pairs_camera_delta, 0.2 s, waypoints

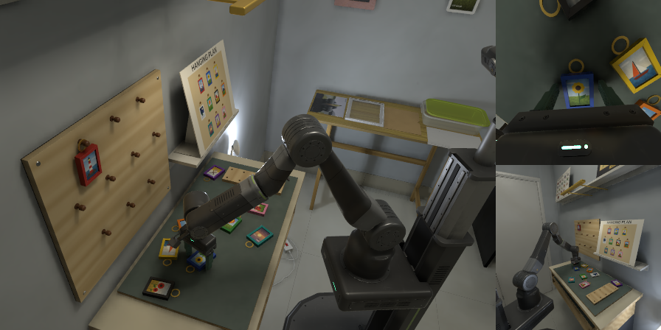R -158 300 1144, -6 81 59, -79 -40 46, 77. Base. Camera 953, 6 -81 -59

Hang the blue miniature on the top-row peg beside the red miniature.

position x=+0 y=+0 z=+0 grip=-40
